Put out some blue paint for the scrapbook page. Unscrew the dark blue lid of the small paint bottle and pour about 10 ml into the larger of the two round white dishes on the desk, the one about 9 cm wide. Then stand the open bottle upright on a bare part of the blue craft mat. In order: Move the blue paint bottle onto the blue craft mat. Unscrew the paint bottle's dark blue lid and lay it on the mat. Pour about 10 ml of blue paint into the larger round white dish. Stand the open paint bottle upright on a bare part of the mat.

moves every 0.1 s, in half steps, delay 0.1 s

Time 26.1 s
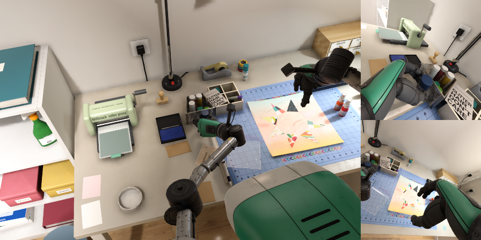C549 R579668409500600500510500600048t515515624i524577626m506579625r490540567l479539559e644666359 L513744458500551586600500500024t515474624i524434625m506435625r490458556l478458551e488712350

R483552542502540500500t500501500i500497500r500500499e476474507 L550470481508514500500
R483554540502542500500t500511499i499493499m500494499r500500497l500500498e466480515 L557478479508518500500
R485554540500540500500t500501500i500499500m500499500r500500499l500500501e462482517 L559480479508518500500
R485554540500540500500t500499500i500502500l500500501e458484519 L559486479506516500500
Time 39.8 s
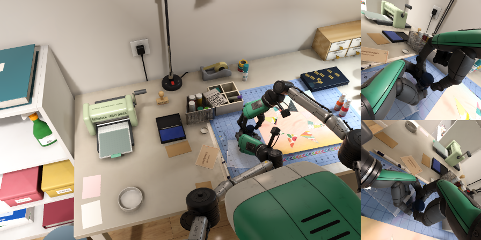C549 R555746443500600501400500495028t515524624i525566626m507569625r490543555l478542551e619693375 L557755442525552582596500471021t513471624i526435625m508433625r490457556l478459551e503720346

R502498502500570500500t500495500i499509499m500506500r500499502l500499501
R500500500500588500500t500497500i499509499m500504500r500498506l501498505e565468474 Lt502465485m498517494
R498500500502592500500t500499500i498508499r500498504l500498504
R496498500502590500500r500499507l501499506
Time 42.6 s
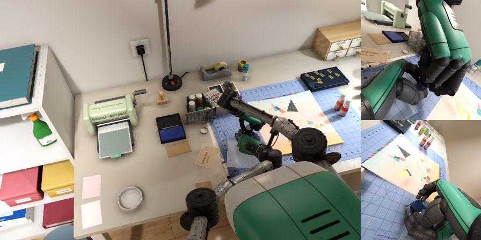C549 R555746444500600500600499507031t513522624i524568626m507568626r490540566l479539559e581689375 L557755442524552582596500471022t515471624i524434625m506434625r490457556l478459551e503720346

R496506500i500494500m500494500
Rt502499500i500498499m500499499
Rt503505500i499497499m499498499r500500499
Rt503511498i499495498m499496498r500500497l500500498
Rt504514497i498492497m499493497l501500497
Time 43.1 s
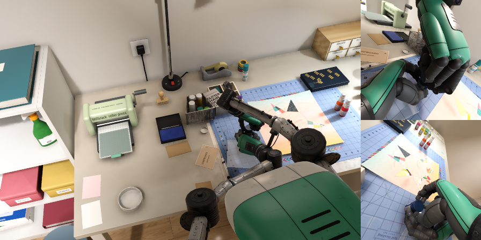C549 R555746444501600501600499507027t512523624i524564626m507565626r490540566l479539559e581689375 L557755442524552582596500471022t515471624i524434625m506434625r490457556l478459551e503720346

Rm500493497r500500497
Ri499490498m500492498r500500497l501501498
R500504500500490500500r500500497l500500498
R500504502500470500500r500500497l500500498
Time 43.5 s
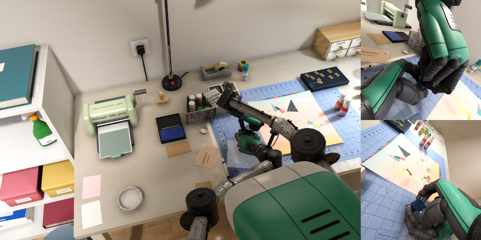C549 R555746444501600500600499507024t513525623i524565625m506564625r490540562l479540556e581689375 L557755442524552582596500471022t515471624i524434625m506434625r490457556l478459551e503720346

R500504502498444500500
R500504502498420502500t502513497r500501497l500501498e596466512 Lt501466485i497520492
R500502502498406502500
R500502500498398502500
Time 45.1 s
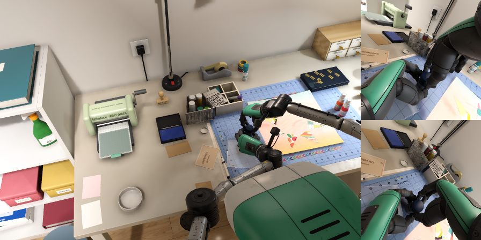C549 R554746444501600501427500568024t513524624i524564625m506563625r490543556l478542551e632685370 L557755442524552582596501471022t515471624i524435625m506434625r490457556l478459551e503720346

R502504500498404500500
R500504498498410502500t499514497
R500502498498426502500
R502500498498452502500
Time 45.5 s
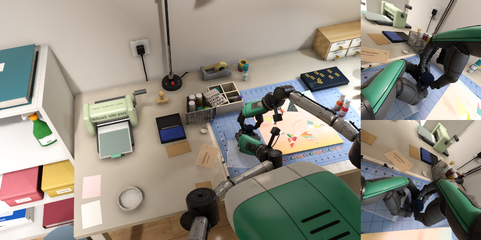C549 R554746444501600501401501515024t513525624i524564625m506563625r490543556l478542551e623693373 L557755442524552582596500471022t515471624i524435625m506434625r490457556l478459551e503720346

R502494500498476500500
R502484500e488486502
R500472502t503513497e498480500
R500458500
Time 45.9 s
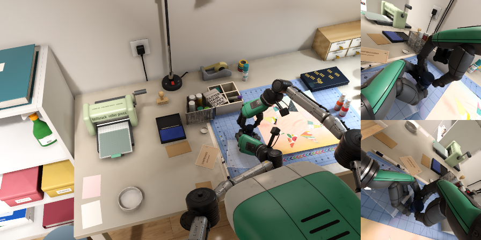C549 R554746444500600500400500493024t511525624i524564625m506564625r490543556l478542551e616693375 L557755442524552582596500471022t515471624i524435625m506434625r490457556l478459551e503719346

R500452500
R500446502
R500452500
R498466498
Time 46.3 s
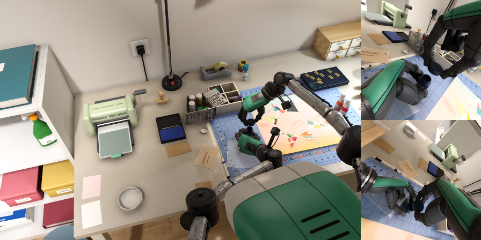C549 R555736444500600500400500493024t511525624i524564625m506564625r490543556l478542551e617689375 L557755442524552582596500471021t514471624i524435625m506434625r490457556l478459551e503720346

hold
R500498500
hold
hold
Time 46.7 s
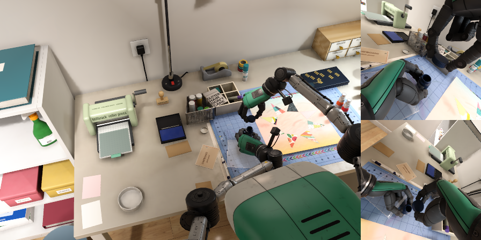C549 R554731444500600500400500493024t511525624i524564625m506564625r490543556l478542551e617687375 L557755442524552582596500471021t514471624i524435625m506434625r490457556l478459551e503720346

R500490502500504500500t503515496i498491497 L498490498t501468487i497518493m500515495
R500480502500510500500t503516496i498490497m500493498 L492474496t500473490i498516494m500512496
R500466500500516500500 L480452490498502500500t500476492i498514496m500511497
R500460498500520500500 L464442481494506502500t503481494i498511497m499510497l500499499
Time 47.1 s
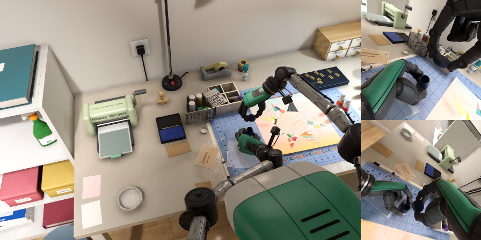C549 R555730444500600500400500496024t511525624i524564625m506564625r490543556l478542551e617686375 L556753442524552582596500471021t511471624i524436625m507433626r490457556l478459551e501719347

R498462498500518500500e518476492 L435452464488512504500t504486496i498507498m499509497
R500474498500514500500 L411474452482516506500t505484496i498508497
R498498500500508500500 L395488445480520506500t505482495i499509497e357494477
R500524500 L395494443480520508500e363488467
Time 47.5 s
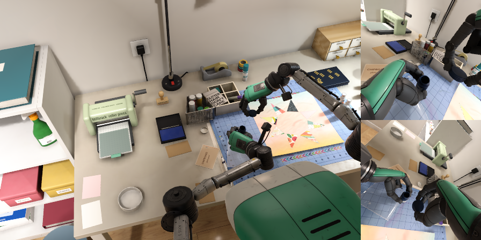C549 R555723444500600500400500508024t511525624i524564625m506563626r490543556l478542551e621682374 L545744435528559576594500465023t512472624i523436625m506433626r490457556l478458550e482718347

R502554500 L395492443480520510500t503482495e371482457
R504572500 L397492444478520511500e381480447
R504586498 L397492444478522511500e389474441
R502590498 L397492444480522510500e396472433
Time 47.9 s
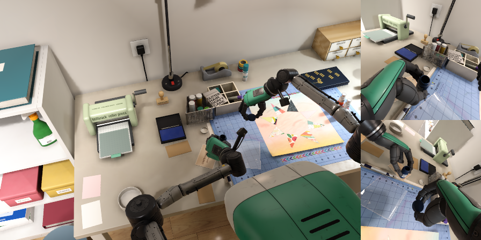C549 R555732444500600500400500509024t511525624i524564625m506563626r490543556l478542551e622686374 L524743423534570563588501452023t513472624i524436625m506433626r490457556l478458550e456715339

R502592498t504517496 L399494444482520512500e404468428
R502588500 L401494446482518512500t504483495i498508497e416466424
R502574500 L405496446482518512500e426464420
R500554500 L405494448482520512500e434462416
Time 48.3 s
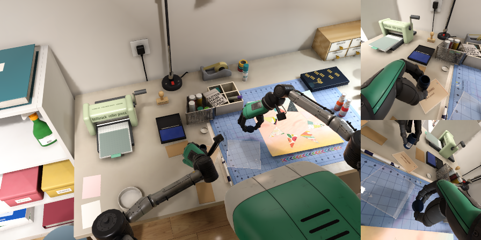C549 R555750444500600500400500509024t512525624i524564625m506563625r490543556l478542551e622694374 L504743412535580549580501440023t513472624i524436625m506433626r490457556l478458550e437710325

R500536498 L407496448484520512500e442462413
R500526498 L409496448484518514500e450462413
R500514500 L411498450486518514500i499508498
L413498452486518514500
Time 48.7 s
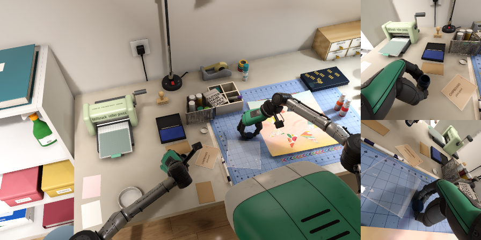C549 R555758444500600500400500509024t512525624i524564625m506563625r490543556l478542551e621698374 L487743403534587536572501431023t515472624i523435625m506434625r490457556l478458550e425702307

L413500452486516514500
L415500454486516514500
L417500454488516514500
L419500454488518514500
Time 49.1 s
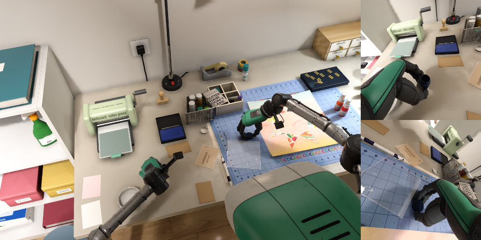C549 R555759444500600500400500509024t513524624i524564625m506563625r490543556l478542551e621698373 L467743391527593523563501422023t515472624i524435625m506434625r490457556l478458550e419696291

L419500452488516514500
L417502454488516514500
L417502454490516516500
L419502454490516516500
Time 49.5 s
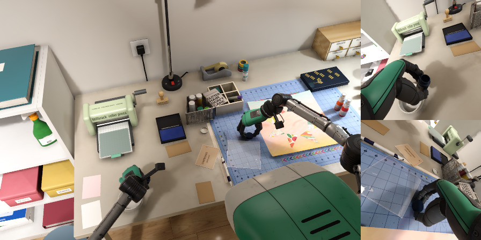C549 R555759444500600500400500509024t513524624i524564625m506563625r490543556l478542551e621698373 L450743382519597513553501415023t515472624i524435625m506434625r490457556l478458550e418690276

L423502456490516516500
L429502460492516514500
L443502467494512510500
L459500477496508508500
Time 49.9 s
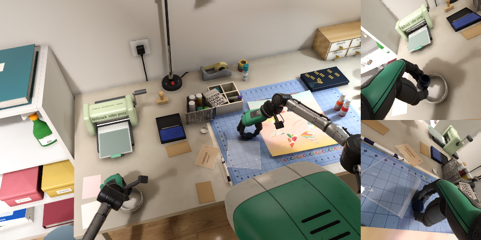C549 R555759444500600500400500509024t513524624i524564625m506563625r490543556l478542551e621698373 L434744373510599506543501410023t515472624i524435625m506434625r490457556l478458550e420685265

L480500488e504500488
Rt502517496 Le500508494
hold
hold
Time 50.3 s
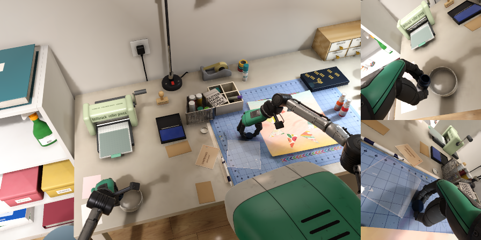C549 R555759444500600500400500509024t513524624i524564625m506563625r490543556l478542551e621698374 L429744369506600504540501408023t515472624i524435625m506434625r490457556l478458550e421685261

hold
hold
hold
hold
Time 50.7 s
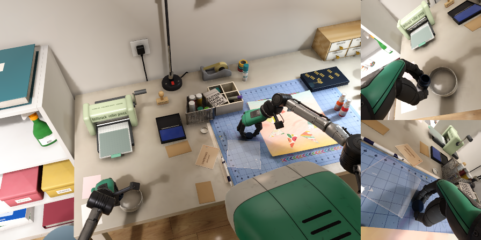C549 R555759444500600500400500509024t512524624i524564625m506563625r490543556l478542551e620698373 L429744369506600504540501408023t515472624i524435625m506434625r490457556l478458550e421685261

hold
hold
hold
hold
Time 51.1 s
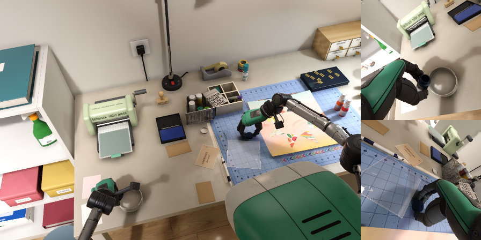C549 R555759444500600500400500509024t512524624i524564625m506563625r490543556l478542551e620698373 L429744369506600504540501408023t515472624i524435625m506434625r490457556l478458550e421685261

Rt502516496i499492498m500495498 L504500506498500506500
Rt501507498i499496499m500498499 L506500512494500510500
Rt500499500i500501500m500501500 L508500516494500514500
L506500514494500514500
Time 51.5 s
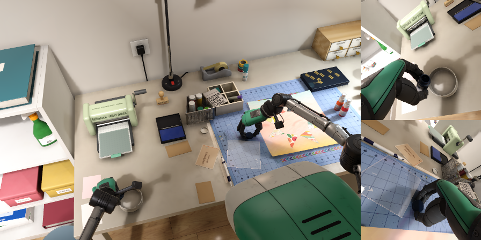C549 R555759444500600500400500509024t512524624i524564625m506563625r490543556l478542551e620698373 L429744370503600502540501408023t515472624i524435625m506434625r490457556l478458550e420686263

Rt500499500i500502500m500502500 L506502512492500516500
R502500500t500499500i500503500m500503500 L506502508490500518500t501488497i499506499m500506498
R500490500t501497500i500505500m500505500 L504502506491500522500
R500474500t502492500i500512500m500513500r500498504l501498502 L504502502489500524500
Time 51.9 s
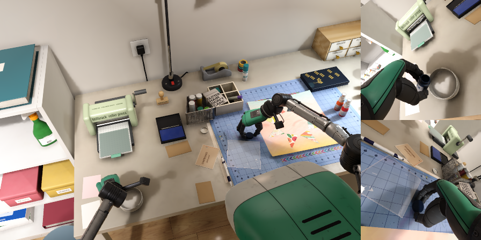C549 R555759444500600500400500509028t511522624i524565625m506565625r490543556l478542551e620698373 L430744372492600497540501408023t515472624i524434625m506434625r490457556l478458550e419687269

R500450498t503495500m500510500l501498505 L504504502489500526500
R506434498t502499500i500506500m500506500r500498507l500499504 L504504500489500528500
R522426493i500501500r500500504l500499503 L504506500489500528500
R540424491500502500500m500499500r500500502l500500502 L506506502487500526500
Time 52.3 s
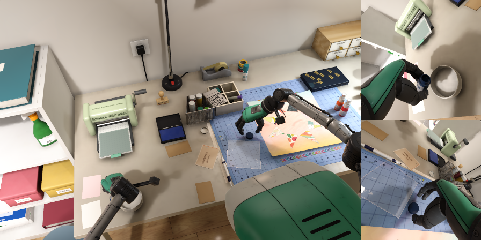C549 R556751444500600500400500509045t514516624i524576625m506576625r490541560l479540555e622694373 L430745373474596490540501408023t515472624i524434626m506434625r490457556l478458550e419690276

R564430484r500500502 L506506502489500522500
R582434482500502500500l500500502e565470472 L506504502490500520500
R592438480500502500500r500500502e569472464 L504504500492500518500
R590440480r500500502l500500502 L504504500492500516500
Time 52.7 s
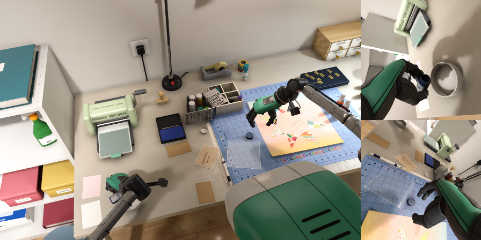C549 R567737441500600501401500510043t514518624i524576625m506575625r490541564l478539557e633689369 L430746373459590483539501408023t515472624i524434626m506434625r490457556l478458550e419692283

R580448482498502500500 L502502500492500514500
R570456484r500499501l501500501 L502504502494500512500
R552468487498502500500 L502502500496500508500
R536476491
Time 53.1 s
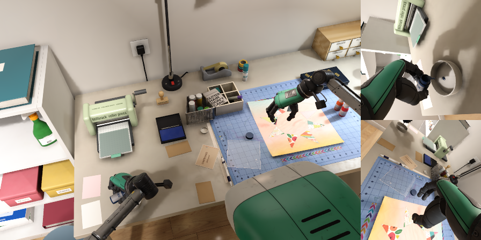C549 R583726437500600501401500512043t514518624i524576625m506575625r490541566l478539559e643685363 L430747373450584479539501408023t515472624i524434626m506434625r490457556l478458550e419695288

R516488496
hold
R500500500
hold
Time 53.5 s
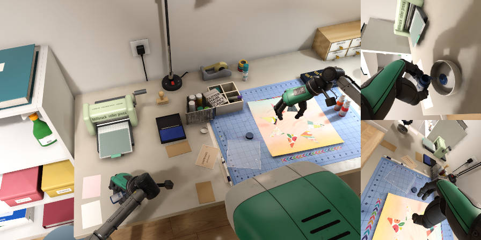C549 R588723436500600500401500512043t514518624i524576625m506575625r490540566l479539559e646685361 L431747373449583479539501408023t515472624i524434626m506434625r490457556l478458550e419695288

L500500500
hold
hold
hold
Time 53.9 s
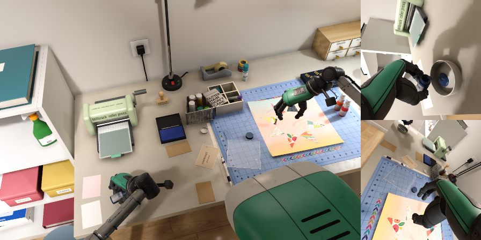C549 R588723436500600500401500512043t514518624i524576625m506575625r490540566l479539559e646685361 L431747373449583479539501408023t515472624i524434626m506434625r490457556l478458550e419695289

hold
hold
hold
hold
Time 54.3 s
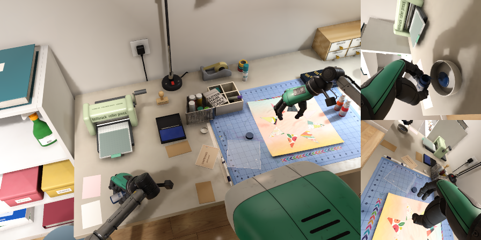C549 R588723436500600500401500512043t514518624i524576625m506575625r490540566l479539559e646685361 L431747373449583479539501408023t515472624i524434626m506434625r490457556l478458550e419695289

hold
hold
hold
hold
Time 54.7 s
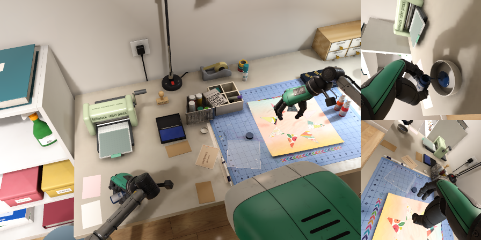C549 R588723436500600500401500512043t514518624i524576625m506575625r490540566l479539559e646685361 L431747373449583479539501408023t515472624i524434626m506434625r490457556l478458550e419695289

hold
hold
hold
hold
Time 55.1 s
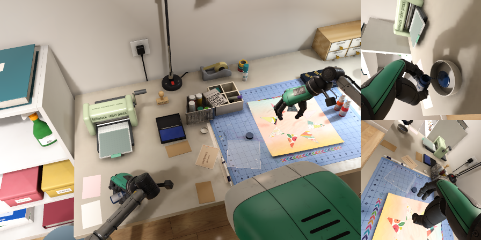C549 R588723436500600500401500512043t514518624i524576625m506575625r490540566l479539559e646685361 L431747373449583479539501408023t515472624i524434626m506434625r490457556l478458550e419695289

hold
hold
hold
hold
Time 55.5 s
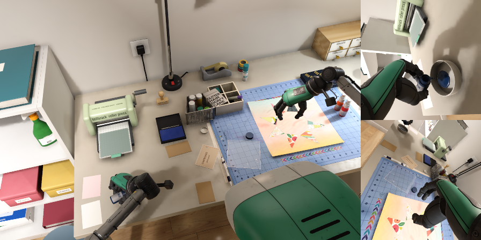C549 R588723436500600500401500512043t514518624i524576625m506575625r490540566l479539559e646685361 L431747373449583479539501408023t515472624i524434626m506434625r490457556l478458550e419695289

hold
hold
hold
hold
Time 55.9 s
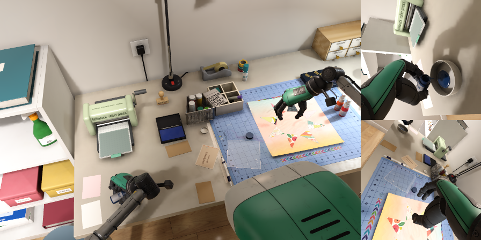C549 R588723436500600500401500512043t514518624i524576625m506575625r490540566l479539559e646685361 L431747373449583479539501408023t515472624i524434626m506434625r490457556l478458550e419695289

hold
hold
hold
hold
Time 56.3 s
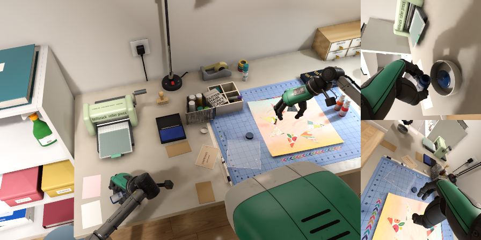C549 R588723436500600500401500512043t514518624i524576625m506575625r490540566l479539559e646685361 L431747373449583479539501408023t515472624i524434626m506434625r490457556l478458550e419695289

hold
hold
hold
hold
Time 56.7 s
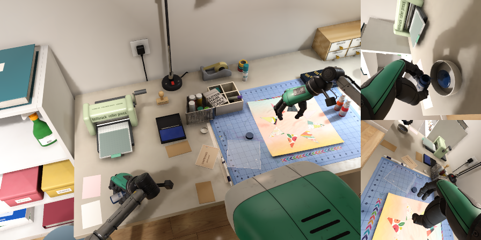C549 R588723436500600500401500512043t514518624i524576625m506575625r490540566l479539559e646685361 L431747373449583479539501408023t515472624i524434626m506434625r490457556l478458550e419695289

hold
hold
hold
hold
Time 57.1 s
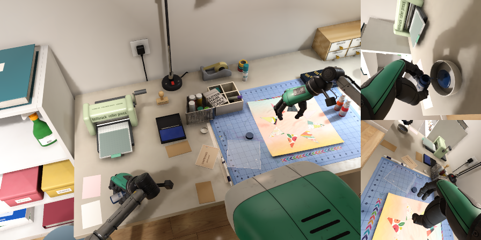C549 R588723436500600500401500512043t514518624i524576625m506575625r490540566l479539559e646685361 L431747373449583479539501408023t515472624i524434626m506434625r490457556l478458550e419695289

hold
hold
hold
hold
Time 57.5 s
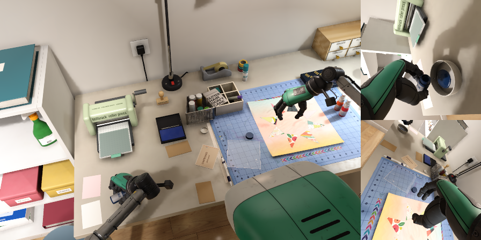C549 R588723436500600500401500512043t514518624i524576625m506575625r490540566l479539559e646685361 L431747373449583479539501408023t515472624i524434626m506434625r490457556l478458550e419695289

hold
hold
hold
hold
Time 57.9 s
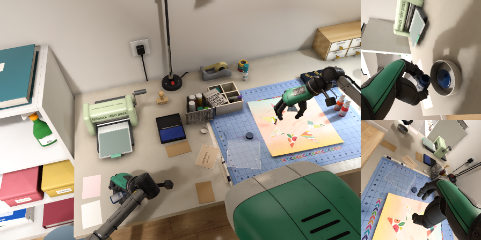C549 R588723436500600500401500512043t514518624i524576625m506575625r490540566l479539559e646685361 L431747373449583479539501408023t515472624i524434626m506434625r490457556l478458550e419695289

hold
hold
hold
hold
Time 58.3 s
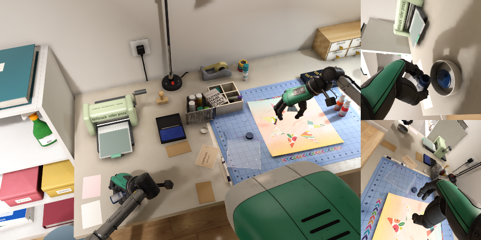C549 R588723436500600500401500512043t514518624i524576625m506575625r490540566l479539559e646685361 L431747373449583479539501408023t515472624i524434626m506434625r490457556l478458550e419695289

hold
hold
hold
hold
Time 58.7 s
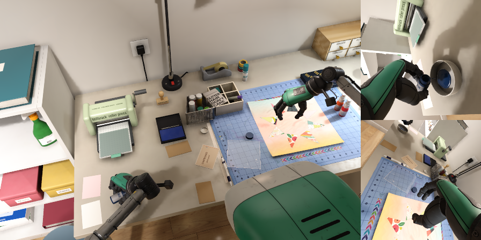C549 R588723436500600500401500512043t514518624i524576625m506575625r490540566l479539559e646685361 L431747373449583479539501408023t515472624i524434626m506434625r490457556l478458550e419695289

hold
hold
hold
hold
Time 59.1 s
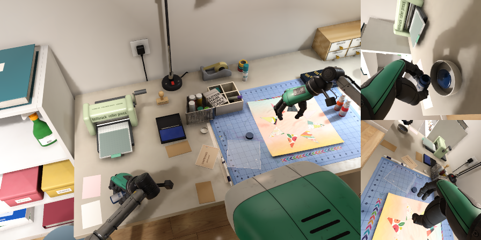C549 R588723436500600500401500512043t514518624i524576625m506575625r490540566l479539559e646685361 L431747373449583479539501408023t515472624i524434626m506434625r490457556l478458550e419695289

hold
hold
hold
hold
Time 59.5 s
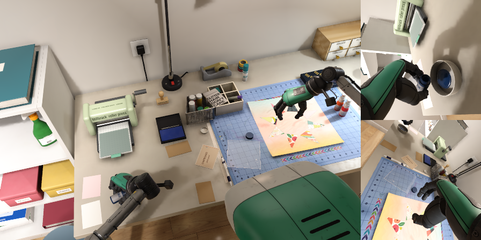C549 R588723436500600500401500512043t514518624i524576625m506575625r490540566l479539559e646685361 L431747373449583479539501408023t515472624i524434626m506434625r490457556l478458550e419695289

hold
L500500500500500502500
L500500500498500504500
hold
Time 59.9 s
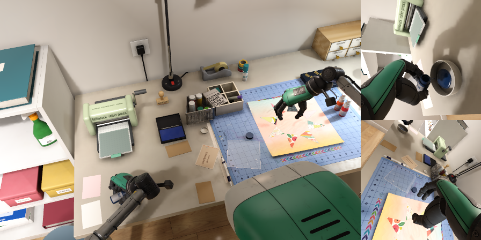C549 R588723436500600500401500512043t514518624i524576625m506575625r490540566l479539559e646685361 L431747373449583479539501408023t515472624i524434626m506434625r490457556l478458550e419695289

hold
hold
L502500500500500502500
hold
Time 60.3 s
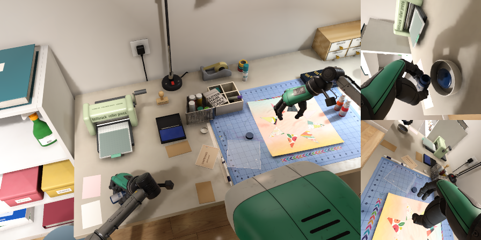C549 R588723436500600500401500512043t514518624i524576625m506575625r490540566l479539559e646685361 L430747373447582478539501408023t515472624i524434626m506434625r490457556l478458550e419695289

L502500500498500502500
L500500500
hold
hold
